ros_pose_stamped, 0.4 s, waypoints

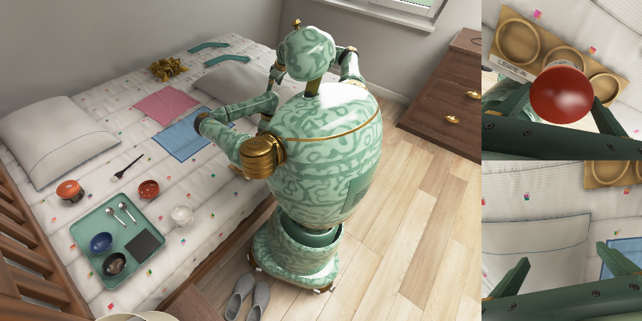R 560 -290 213, 16 4 -99, -26 97 0, 110. L 376 -54 128, 0 0 -100, 39 -92 0, 93. Base. Camera -158 587 923, 48 -44 -76, -65 -76 2
right_pose: {position: {x: 0.5603, y: -0.2897, z: 0.2134}, orientation: {x: -0.129, y: 0.988, z: 0.012, w: 0.083}}
right_gripper: {position: 0.1097}
left_pose: {position: {x: 0.3764, y: -0.0545, z: 0.1284}, orientation: {x: -0.980, y: -0.200, z: 0.001, w: 0.002}}
left_gripper: {position: 0.0931}
base: {forward: 0.0000, left: 0.0000, turn_left: 0.000}

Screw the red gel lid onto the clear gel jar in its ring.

right_pose: {position: {x: 0.5603, y: -0.2902, z: 0.2132}, orientation: {x: -0.129, y: 0.988, z: 0.010, w: 0.082}}
left_pose: {position: {x: 0.3975, y: -0.0473, z: 0.1186}, orientation: {x: -0.977, y: -0.201, z: 0.073, w: -0.012}}
left_gripper: {position: 0.0700}
base: {forward: 0.0000, left: -0.0001, turn_left: 0.000}
